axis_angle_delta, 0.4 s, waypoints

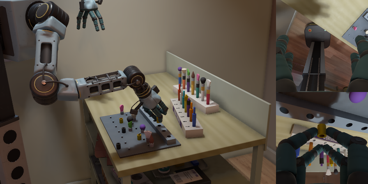R 291 -552 88, 52 -14 -84, 26 97 0, 12, tips 19 -14 130, 19 14 131, -19 8 131, -19 -5 131. L 405 -70 390, 0 0 -100, 0 -100 0, 112, tips 19 66 131, 19 -66 131, -19 -66 131, -19 66 131. Base. Camera -635 -1209 610, 72 60 -35, 62 -78 -5

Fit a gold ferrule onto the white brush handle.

right position: 16.0 2.7 4.6; rotation: -0.02 -0.02 -1.00 19.3; gripper: 0.0; thumb: 0.0 0.4 -0.1; index: 0.0 -0.6 -0.2; middle: 0.0 -0.6 -0.3; ring: 0.0 0.8 -0.3
left position: 0.1 0.0 0.0; rotation: 0.10 0.99 0.01 0.1
